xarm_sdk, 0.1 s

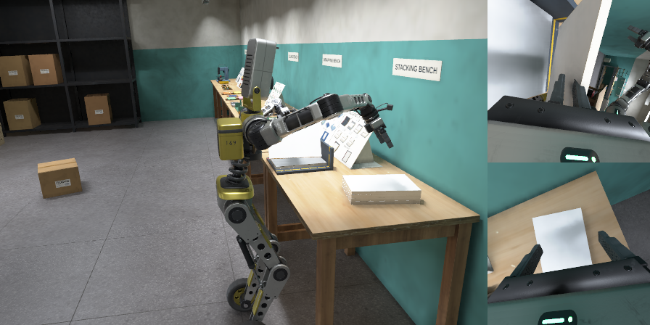R 605 -175 261, 48 -15 -86, -16 -98 9, 107. L 320 416 219, 27 -77 -58, -4 -61 79, 16. Base. Camera -162 -1706 700, 9 95 -30, 99 -10 -4
right.set_servo_cartesian([604.5, -175.2, 261.2, 174.3, -29.9, -6.3])
right.set_gripper_position(830)
left.set_servo_cartesian([319.9, 416.4, 218.7, 125.9, -11.2, 11.0])
left.set_gripper_position(121)
base.move(0.0, 0.0, 0.0)

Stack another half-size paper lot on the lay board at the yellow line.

right.set_servo_cartesian([604.3, -175.5, 261.3, 174.3, -29.9, -6.5])
left.set_servo_cartesian([322.1, 441.7, 188.8, 123.7, -10.8, 15.7])
left.set_gripper_position(0)
